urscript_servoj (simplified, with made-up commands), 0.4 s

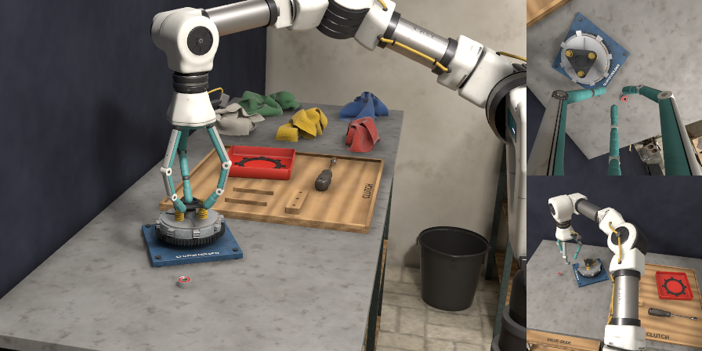R joints 124 2 -121 58 -51 82 102, 630 96 129, -1 0 -100, -55 84 1, 37, tips 0 -25 200, 21 12 199, -22 13 200. Torso joints 257. Base. Camera 274 1241 609, 18 -92 -34, -98 -20 2
servoj([2.1567, 0.0280, -2.1087, 1.0043, -0.8954, 1.4362, 1.7866])
rq_move(201)
set_thumb([0.000, -0.025, 0.200])
set_index([0.021, 0.012, 0.199])
set_middle([-0.022, 0.013, 0.200])
set_torso([0.257])
set_base([0.000, 0.000, 0.0000])

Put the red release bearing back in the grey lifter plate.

servoj([2.0378, -0.0963, -2.0186, 0.8780, -0.9979, 1.4436, 1.0246])
rq_move(200)
set_index([0.022, 0.013, 0.199])
set_middle([-0.022, 0.013, 0.199])
